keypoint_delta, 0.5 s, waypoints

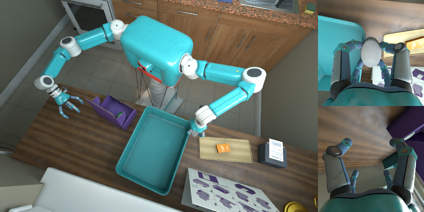R -511 870 371, 45 81 -39, 72 -58 -38, 106, tips 0 -59 123, 59 0 124, 0 60 123, -60 0 123. L 210 843 240, 1 100 0, 84 -1 54, 53, tips 0 33 123, 33 0 123, 0 -34 123, -34 0 123. Base. Camera 991, 1 91 41, 100 -1 0

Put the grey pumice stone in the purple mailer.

R500500500t500500500i500500500m500500500r500500500 L316501569491500482505499519t500488496i483500495m500517495r517500495 B500500500
